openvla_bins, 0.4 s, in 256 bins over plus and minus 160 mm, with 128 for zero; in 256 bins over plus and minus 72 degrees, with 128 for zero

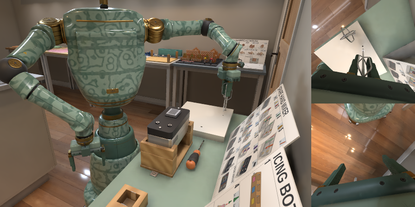R -283 262 844, 0 92 39, 96 -11 27, 110. L 347 -52 983, 0 93 38, 31 36 -88, 22. Base. Camera 1283, 0 -92 -38

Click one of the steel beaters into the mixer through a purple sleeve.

128 128 128 128 128 128 255 84 115 77 128 128 128 27 128 128 128
